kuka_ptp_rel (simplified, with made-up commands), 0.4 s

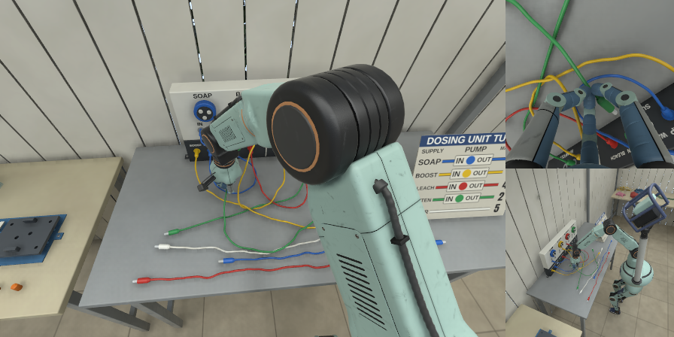R joints -26 34 93 -11 38 20, 510 237 70, 16 1 -99, 96 23 15, 0, tips 0 -6 147, 11 5 148, -5 2 147. Torso joints 278. Base. Head -6 49. Camera 50 202 676, 66 -7 -75, -10 -99 0

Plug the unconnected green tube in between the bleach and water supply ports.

PTP_REL {A1 -2.09, A2 -6.52, A3 -1.95, A4 3.53, A5 11.44, A6 -4.46}
GRIP(7.1)
